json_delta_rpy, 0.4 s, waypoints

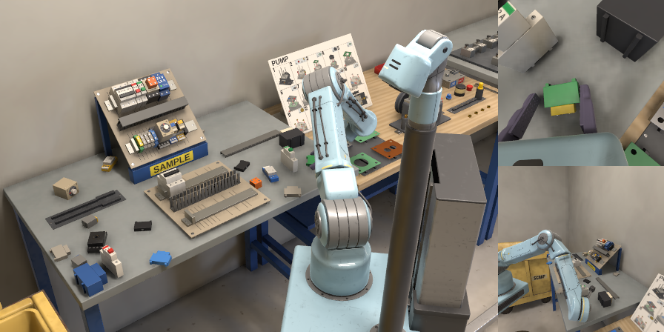R 170 -569 14, 74 5 -67, 7 -100 0, 66. Base. Camera 62 1122 1089, 16 -82 -55, -98 -17 -3

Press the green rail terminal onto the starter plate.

{"arm": {"position": {"x": 0.2, "y": 2.6, "z": 0.0}, "rotation": {"roll": 0.1, "pitch": 0.1, "yaw": 0.0}, "grip": 0.78}, "base": {"forward": 0.0, "left": -0.1, "turn_left": 0.0}}
